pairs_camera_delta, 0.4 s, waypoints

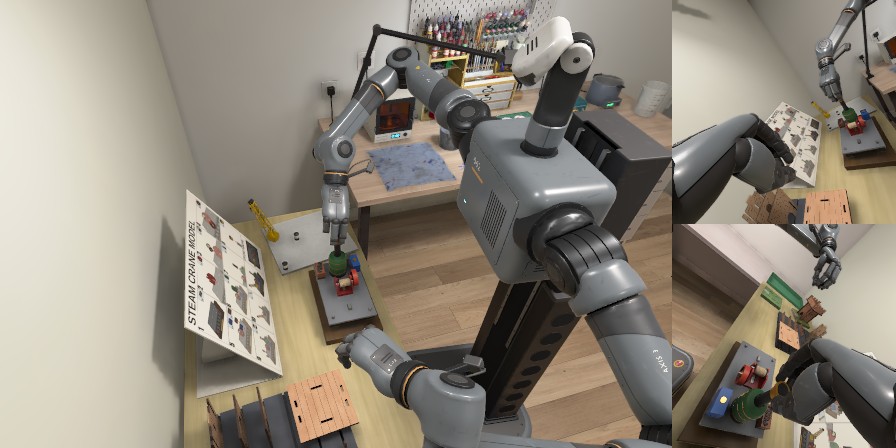R 5 30 1066, -8 76 65, -2 65 -76, 18, tips 17 29 123, 25 63 124, 6 63 125, -13 42 57. L 49 233 709, -23 45 86, 64 74 -22, 4, tips 17 -36 124, 24 -57 124, 6 -56 125, -13 -57 121. Base. Camera 948, -1 -74 -68

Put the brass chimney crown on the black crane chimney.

R: position x=+1 y=+14 z=+12 rotation rx=+0.0 ry=+0.0 rz=+0.0 grip=-18 thumb thumb_x=+3 thumb_y=+26 thumb_z=-10 index index_x=-1 index_y=-14 index_z=-5 middle middle_x=+0 middle_y=-14 middle_z=-6 ring ring_x=+0 ring_y=-1 ring_z=+0 | L: position x=+0 y=+0 z=+0 grip=+1 thumb thumb_x=+0 thumb_y=+0 thumb_z=-1 index index_x=+0 index_y=+0 index_z=+0 middle middle_x=+0 middle_y=-1 middle_z=+0 ring ring_x=-1 ring_y=-1 ring_z=+0 | base forward=+0 left=+0 turn_left=+0.0
